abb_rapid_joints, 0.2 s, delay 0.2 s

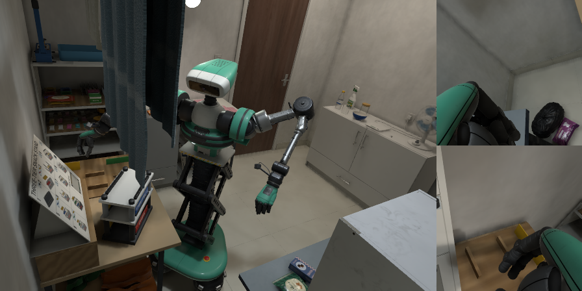R joints 89 77 -84 115 52 -103 126, 465 -428 262, 26 1 -96, 1 -100 0, 18, tips 15 30 125, 24 63 125, 7 63 125, -10 40 66, -22 39 60. L joints 38 131 -70 136 100 -11 -4, 292 421 175, 1 1 -100, -99 17 -1, 0, tips 21 -44 80, 18 -47 124, 6 -44 74, -10 -40 66, -22 -38 60. Torso joints 315. Base. Camera 1298 556 1014, -83 -31 -47, -41 90 13
T_ROB_R: MoveAbsJ [89.0,77.3,-83.6,114.5,51.7,-102.7,126.4], vmax, fine, tool0;
T_ROB_R: g_MoveTo 18.0;
T_ROB_R: Set_thumb [15.2,30.3,124.6];
T_ROB_R: Set_index [23.6,63.4,125.4];
T_ROB_R: Set_middle [6.6,63.2,125.4];
T_ROB_R: Set_ring [-9.9,40.1,65.8];
T_ROB_R: Set_little [-21.7,39.2,59.5];
T_ROB_L: MoveAbsJ [38.1,130.8,-70.4,135.6,99.7,-11.0,-3.8], vmax, fine, tool0;
T_ROB_L: g_MoveTo 0.0;
T_ROB_L: Set_thumb [21.0,-44.1,80.2];
T_ROB_L: Set_index [17.6,-47.4,124.4];
T_ROB_L: Set_middle [6.2,-43.7,74.3];
T_ROB_L: Set_ring [-10.3,-39.7,65.8];
T_ROB_L: Set_little [-22.1,-38.4,60.1];
Set_torso [314.9];
Set_base [0.0,0.0,0.0];

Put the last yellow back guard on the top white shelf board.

T_ROB_R: MoveAbsJ [89.1,76.7,-83.6,114.4,51.6,-103.2,126.6], vmax, fine, tool0;
T_ROB_R: g_MoveTo 17.8;
T_ROB_R: Set_thumb [15.2,30.2,124.7];
T_ROB_R: Set_index [24.2,63.2,125.9];
T_ROB_R: Set_middle [6.8,63.6,125.5];
T_ROB_R: Set_ring [-9.9,40.4,65.6];
T_ROB_R: Set_little [-21.5,39.3,59.2];
T_ROB_L: MoveAbsJ [39.0,130.1,-71.0,134.9,100.8,-11.7,-5.3], vmax, fine, tool0;
T_ROB_L: Set_thumb [21.5,-44.8,80.8];
T_ROB_L: Set_index [17.6,-47.6,124.8];
T_ROB_L: Set_middle [5.8,-43.7,74.8];
T_ROB_L: Set_ring [-10.3,-39.8,66.5];
T_ROB_L: Set_little [-22.0,-38.5,60.0];
Set_base [3.1,6.2,-1.5];
